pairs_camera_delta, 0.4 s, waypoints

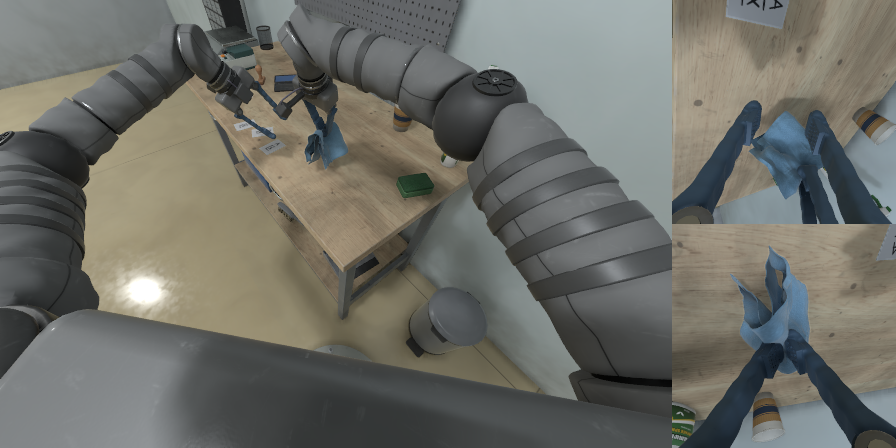R -34 -273 655, 9 24 97, -79 -58 21, 2. L -181 -297 680, 51 27 82, 54 -84 -6, 49. Camera 1416, 0 -58 -82

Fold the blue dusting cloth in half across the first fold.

R: position x=-1 y=-3 z=-2 rotation rx=+0.4 ry=-0.5 rz=+0.4 grip=-2 | L: position x=+0 y=+0 z=+0
